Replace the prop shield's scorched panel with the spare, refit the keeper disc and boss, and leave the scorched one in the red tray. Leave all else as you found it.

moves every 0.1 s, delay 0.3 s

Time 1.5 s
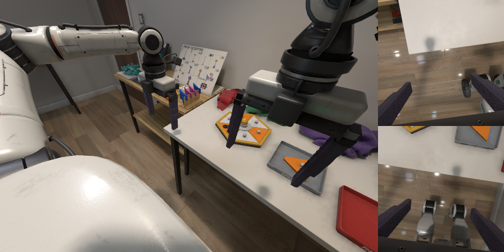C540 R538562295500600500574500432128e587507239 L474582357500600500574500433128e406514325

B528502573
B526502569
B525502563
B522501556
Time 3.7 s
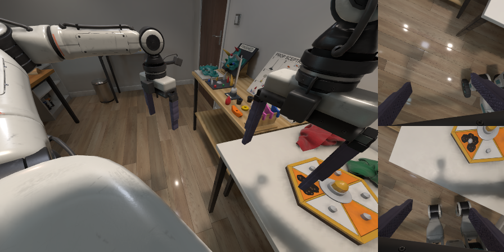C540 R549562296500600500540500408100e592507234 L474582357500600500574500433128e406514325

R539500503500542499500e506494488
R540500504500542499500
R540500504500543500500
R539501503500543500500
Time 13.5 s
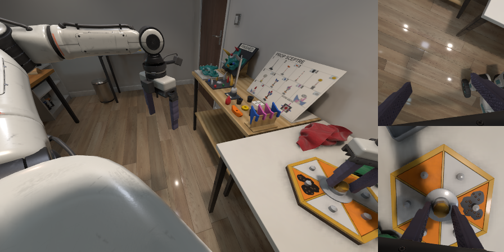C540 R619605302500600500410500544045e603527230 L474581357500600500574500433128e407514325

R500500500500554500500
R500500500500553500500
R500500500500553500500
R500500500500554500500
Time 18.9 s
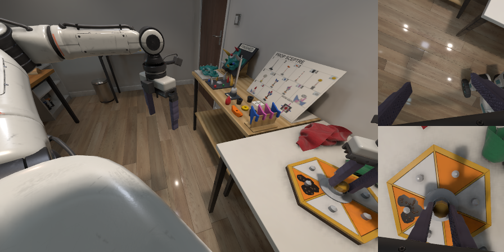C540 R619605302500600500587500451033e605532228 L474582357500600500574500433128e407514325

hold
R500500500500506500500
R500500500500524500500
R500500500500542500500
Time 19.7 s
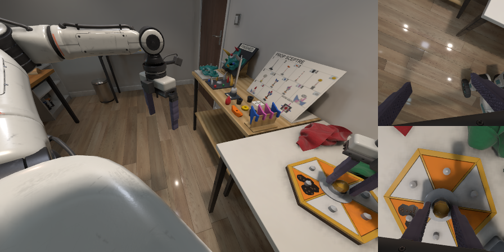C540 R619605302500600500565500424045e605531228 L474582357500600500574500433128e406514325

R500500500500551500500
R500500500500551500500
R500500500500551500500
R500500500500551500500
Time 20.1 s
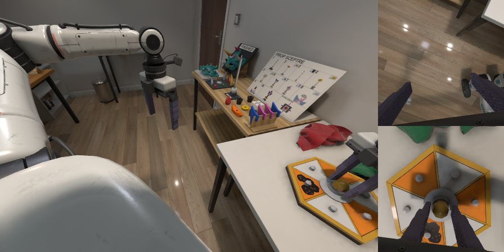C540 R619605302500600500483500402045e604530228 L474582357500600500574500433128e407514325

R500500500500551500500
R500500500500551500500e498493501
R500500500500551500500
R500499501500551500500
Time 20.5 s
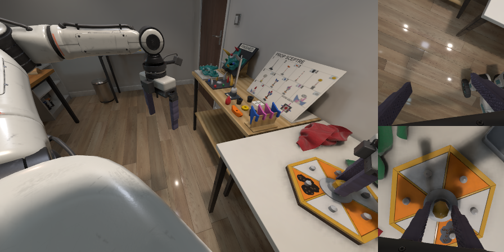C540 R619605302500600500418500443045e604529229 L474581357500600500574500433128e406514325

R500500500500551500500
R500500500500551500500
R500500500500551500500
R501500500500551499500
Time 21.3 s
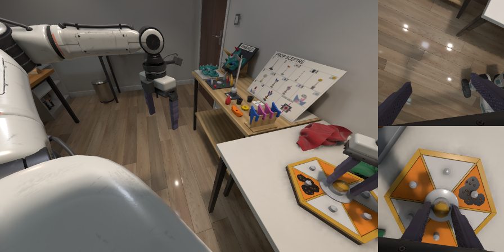C540 R619605302500600500435500576045e603526229 L474581357500600500574500433128e406514325

R500500500500551500500
R500500500500551500500e497493502
R499500500500551500500
R500500500500551500500
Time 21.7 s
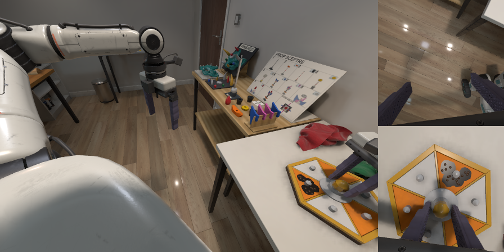C540 R619605302500600500508500600045e603524230 L474581357500600500574500433128e406514325

R500500500500551500500
R500500500500546500500
R500500500500527500500
R500500500500509500500
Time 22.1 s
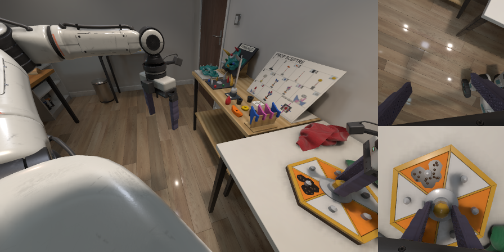C540 R619605302500600500582500557045e601522231 L474582357500600500574500433128e406514325

hold
R500500500500500500460
R500500500500499500460
R500500500500499500460
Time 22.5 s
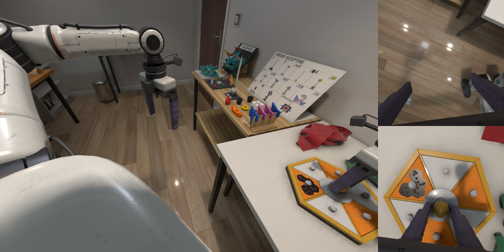C540 R619605302500600500596500526045e601521231 L474582357500600500574500433128e406514325

R500500500500500500463
hold
hold
R500500500500495500500
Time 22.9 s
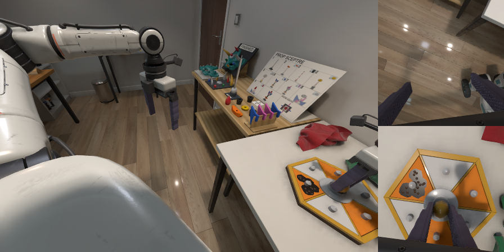C540 R619605302500600500596500527033e601521231 L474582357500600500574500433128e406514325

R500500500500476500500
R500500500500458500500
R500500500500450500500
R500500500500449500500
R500500500500449500500
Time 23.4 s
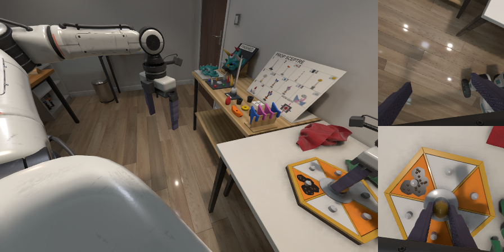C540 R619605302500600500591500542033e601522231 L474582357500600500574500433128e406514325

R500500500500449500500
R500500500500449500500
R500500500500449500500
R500500500500449500500e500501500
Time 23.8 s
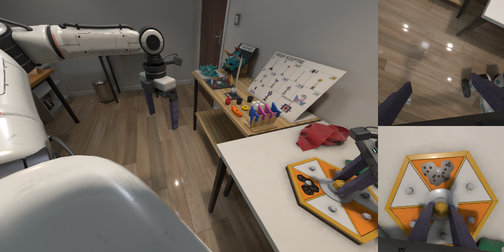C540 R619605302500600500526500596033e603524230 L474582357500600500574500433128e406514325

R500500500500449500500
R500500500500449500500
R500500500500449500500
R500500500500449500500
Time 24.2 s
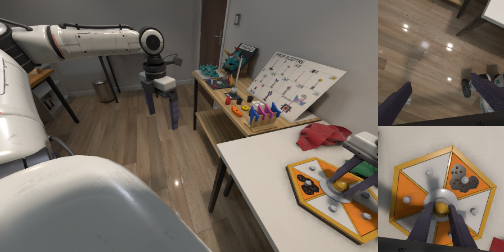C540 R619605302500600500460500591033e603525229 L474582357500600500574500433128e406514325

R500500500500449500500
R500500500500449500500
R500501500500448500500
R500501500500448500500
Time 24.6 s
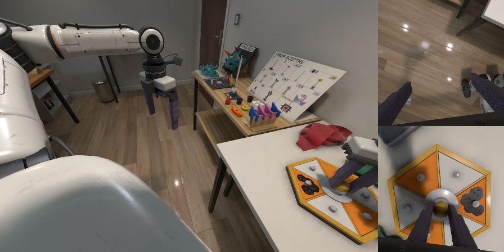C540 R619605302500600500404500527033e604527229 L474582357500600500574500433128e406514325

R500501500500449500500
R500501500500449500500
R500501500500449500500e500500500
R500501500500449500500
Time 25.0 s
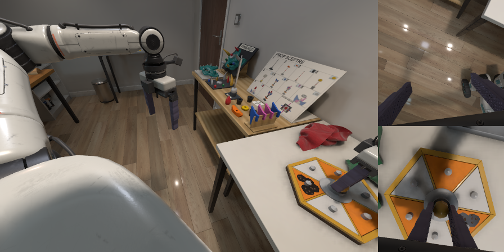C540 R619605302500600500413500450033e604529229 L474582357500600500574500433128e407514325

R500501500500449500500
R500501500500449500500
R500501500500449500500
R500501500500449500500
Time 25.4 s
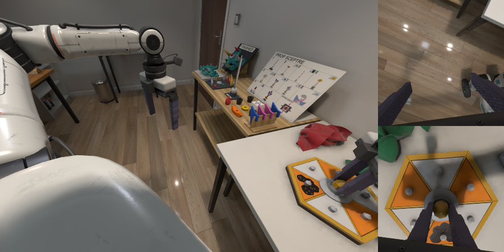C540 R619605302500600500473500404033e604530229 L474582357500600500574500433128e407514325

R500501500500449500500
R500501500500448500500
R500501500500453500500
R500501500500473500500
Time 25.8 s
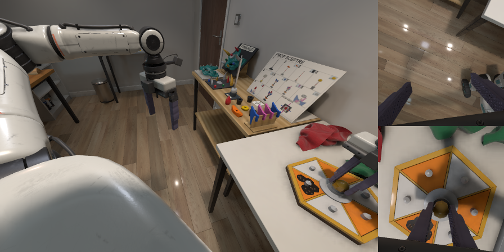C540 R619605302500600500549500413033e605531228 L474582357500600500574500433128e407514325

hold
R500501500500499500500
hold
R500501500500500500512
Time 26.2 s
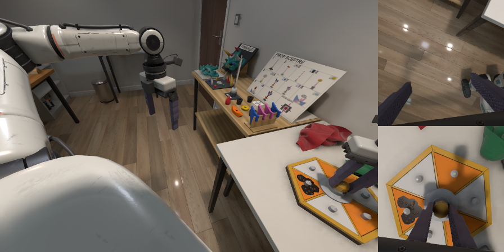C540 R619605302500600500587500450033e605532228 L474582357500600500574500433128e407514325

hold
hold
hold
R500500500500505500500
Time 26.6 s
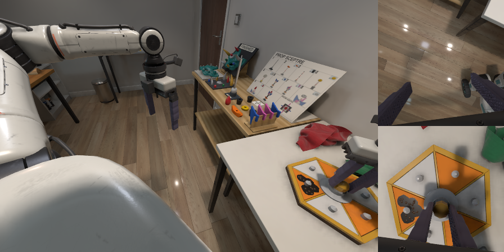C540 R619605302500600500587500451035e605532228 L474582357500600500574500433128e407514325

R500500500500524500500
R500500500500543500500e499496501
R500499500500550500500
R500499500500551500500
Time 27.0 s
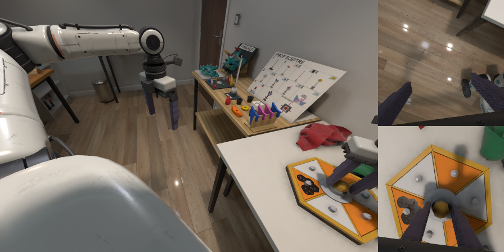C540 R619606302500600500578500437045e605532228 L474582357500600500574500433128e406514325

R500499500500551500500
R500500500500551500500
R500500500500551500500
R500500500500551500500e499495500
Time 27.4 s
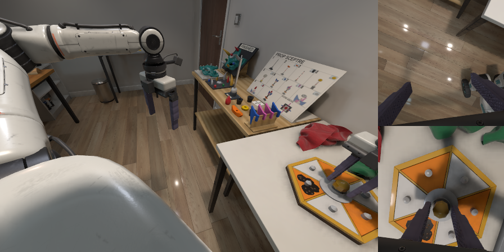C540 R619605302500600500521500402045e604531228 L474581357500600500574500433128e407514325

R500500500500551500500
R500500500500551500500
R500500500500551500500
R500500500500551500500
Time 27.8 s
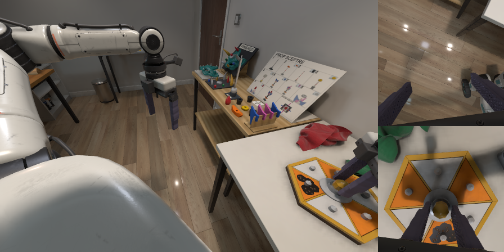C540 R619605302500600500438500421045e604529229 L474582357500600500574500433128e407514325

R500500500500551500500
R500500500500551499500
R500500500500551499500
R500500500500551500500e498494501
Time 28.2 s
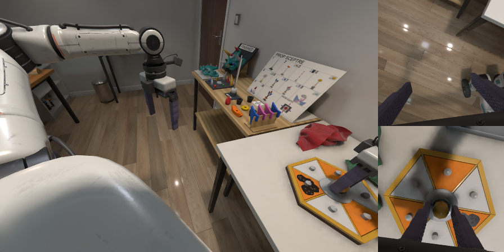C540 R619605302500600500401499488045e604528229 L474582357500600500574500433128e406514325

R500500500500551500500
R500500500500551500500
R500500500500551500500
R500500500500551500500
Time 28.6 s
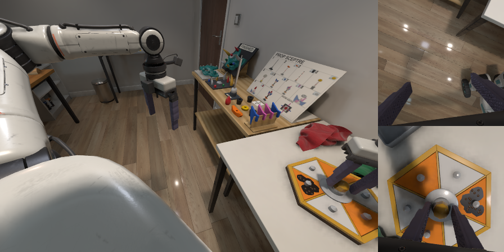C540 R619605302500600500416500554045e603527229 L474582357500600500574500433128e406514325

R500500500500551499500
R500500500500551500500
R500500500500551500500
R500500500500546500500e497493502
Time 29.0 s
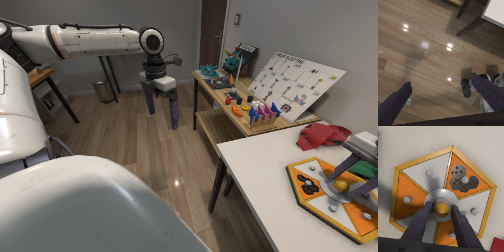C540 R619605302500600500479500598045e603525230 L474582357500600500574500433128e406514325

R500500500500527500500
R500500500
R500500500500501500500
R500500500500500500460
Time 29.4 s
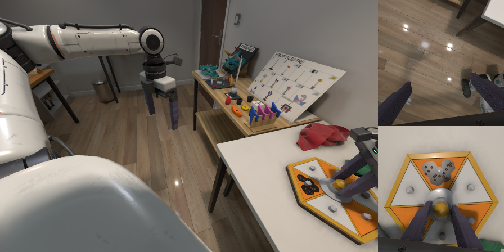C540 R619605302500600500549500587045e602523230 L474582357500600500574500433128e407514325

R500500500500500500460
R500500500500500500460
R500500500500500500465
R500500500500495500500
R500500500500476500500
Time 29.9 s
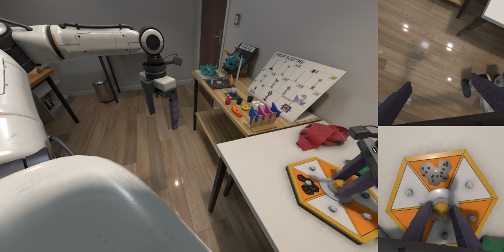C540 R619605302500600500550500587035e602523230 L474582357500600500574500433128e407514325

R500500500500457500500
R500500500500450500500
R500500500500449500500
R500500500500449500500
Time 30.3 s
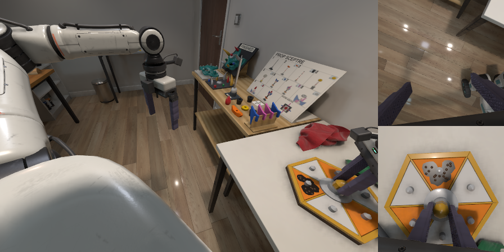C540 R619605302500600500535500594033e602523230 L474582357500600500574500433128e406514325

R500500500500449500500
R500500500500449500500
R500500500500449500500
R500500500500449500500
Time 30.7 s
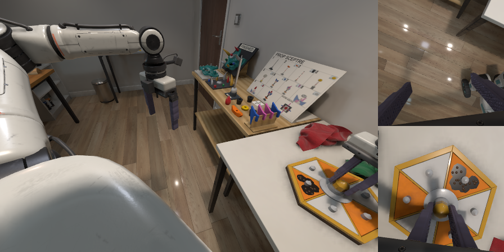C540 R619605302500600500459500591033e603525230 L474582357500600500574500433128e406514325

R500500500500449500500
R500500500500449500500
R500500500500449500500
R500500500500448500500e500500500
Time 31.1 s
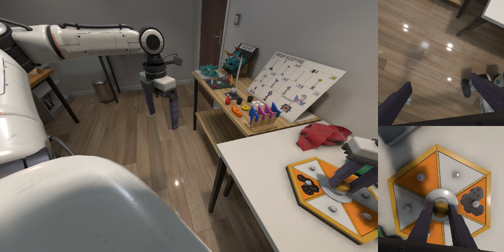C540 R619605302500600500404500527033e604528229 L474582357500600500574500433128e406514325

R500500500500448500500
R500500500500449500500
R500500500500449500500
R500500500500449500500
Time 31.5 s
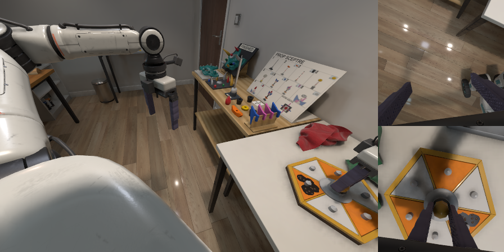C540 R619605302500600500413500450033e604529229 L474582357500600500574500433128e407514325

R500500500500449500500
R500501500500449500500
R500501500500449500500
R500501500500449500500
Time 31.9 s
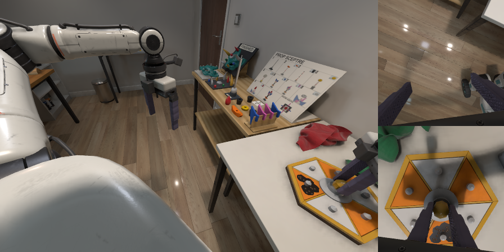C540 R619605302500600500464500407033e604530228 L474582357500600500574500433128e406514325

R500501500500449500500
R501501500500449500500
R501500500500454500500
R500496500500473500500
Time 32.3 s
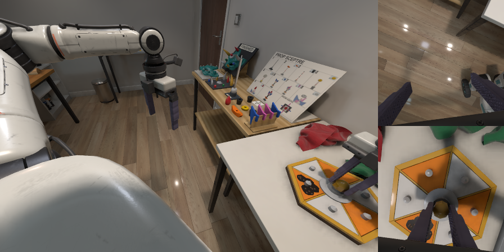C540 R619605302500600500549500413033e605532228 L474582357500600500574500433128e407514325

R500493500500491500500
hold
hold
R500500500
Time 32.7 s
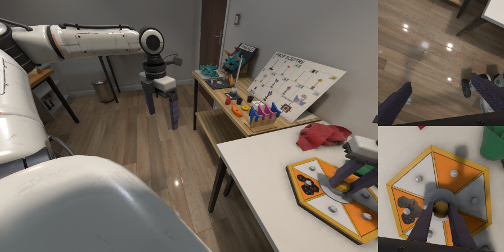C540 R619604302500600500587500450033e605532228 L474582357500600500574500433128e406514325

hold
R500497500
R500487500e498489502
R497479497e500484498
R487482486e509487483
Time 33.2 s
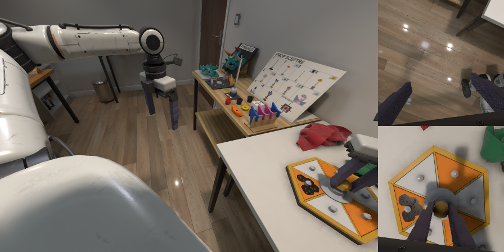C540 R619603302500600500587500451033e605531228 L474582357500600500574500433128e406514325

R477490474
R472496467
R469499465499499501500
R468500464
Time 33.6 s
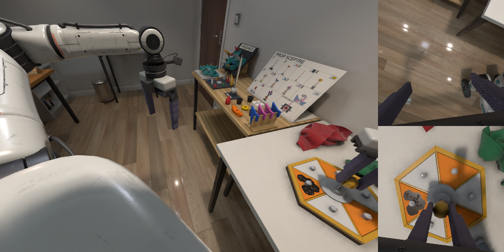C540 R615596297501600500587500451033e608525220 L474581357500600500574500433128e407514325

R468502464
R468504465
R469508467e505498479
R475515472
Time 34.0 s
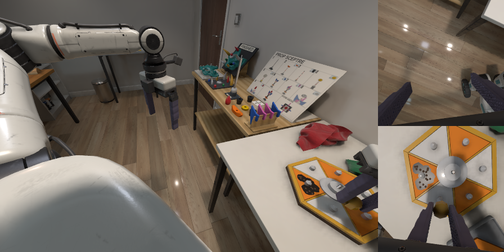C540 R603595284501600500587500451033e613523209 L474581357500600500574500433128e407514325

R482522480
R491529490
R497532497
R499527499
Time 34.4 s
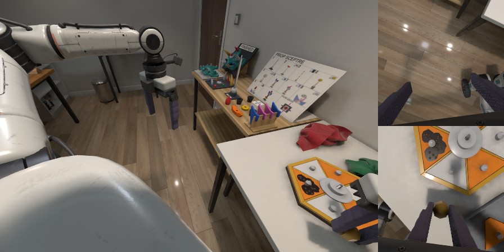C540 R591599270501600500587500451033e615523200 L474581357500600500574500433128e407514325

R500519500
R500512501
R500507500
hold
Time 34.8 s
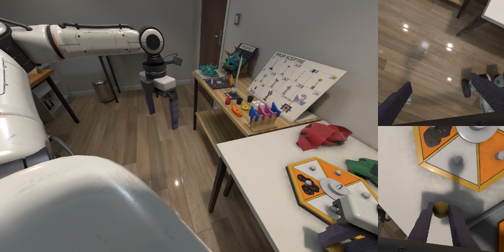C540 R588612267500600499587500451033e616529199 L474581357500600500574500433128e406514325

R500500500
hold
hold
R500500500500499500519
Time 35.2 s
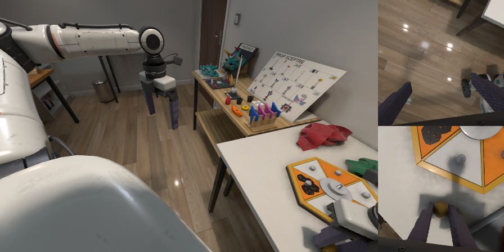C540 R588616267500600500587500451033e616531200 L474581357500600500574500433128e407514325

hold
R500500500500500500500
hold
R500495500
R500478500
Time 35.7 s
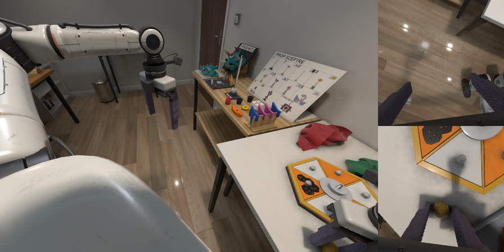C540 R588616267500600500588500452052e616531200 L474581357500600500574500433128e406514325

R502461502500501500514e498479496
R508459509500504500500
R516465519500508500500
R525476529499510500500
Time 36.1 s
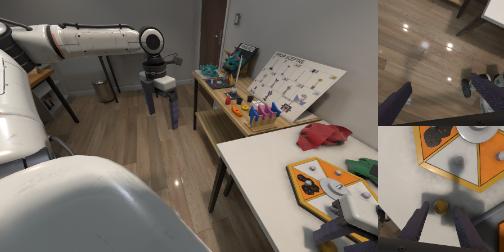C540 R589606268500600500587500451066e616526199 L474581357500600500574500433128e406514325

R532486536499510500500
R535494539500510500500
R535499539501510499500
R536502539501510499500
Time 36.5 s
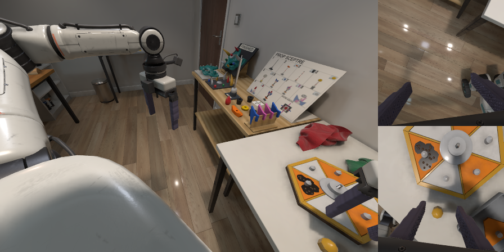C540 R599595279500600499580500440066e614522206 L474582357500600500574500433128e407514325

R534504538501510499500
R526508530500508499500
R517510519500505499500
R509507509501503499500
